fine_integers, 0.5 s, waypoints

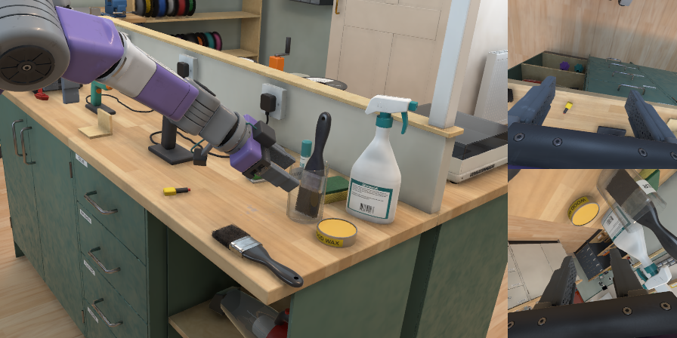R 686 -322 161, 77 -22 -60, 51 78 37, 46. L 427 49 253, 0 0 -100, 0 100 0, 94. Camera 70 -953 539, 60 70 -39, 78 -63 6
68601,-32232,16075,8185,20531,1100,4630,42664,4856,25311,-6,-31415,0,9400

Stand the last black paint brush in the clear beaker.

64121,-36959,11287,14876,21821,1224,4630,42683,4859,25312,-6,-31416,2,9400
